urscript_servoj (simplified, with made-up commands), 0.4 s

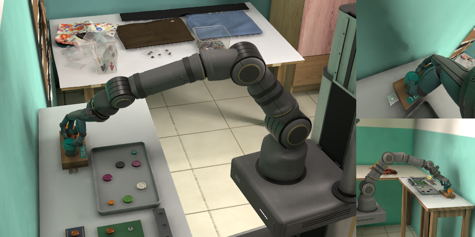R joints 1 27 -12 79 -22 34 81, 642 -134 56, 43 18 -88, 39 -92 0, 16, tips 15 20 90, 14 59 92, 5 38 56. Torso joints 332. Base. Camera 758 931 847, -30 -76 -57, -93 37 0
servoj([0.0105, 0.4779, -0.2146, 1.3840, -0.3900, 0.5977, 1.4195])
rq_move(205)
set_thumb([0.015, 0.020, 0.090])
set_index([0.014, 0.059, 0.092])
set_middle([0.005, 0.038, 0.056])
set_torso([0.332])
set_base([0.000, 0.000, 0.0000])

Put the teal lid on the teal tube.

servoj([0.0092, 0.4810, -0.2162, 1.3877, -0.3918, 0.5919, 1.4225])
rq_move(217)
set_thumb([0.015, 0.022, 0.090])
set_index([0.015, 0.055, 0.090])
set_middle([0.005, 0.037, 0.055])
set_base([0.000, 0.000, 0.0001])
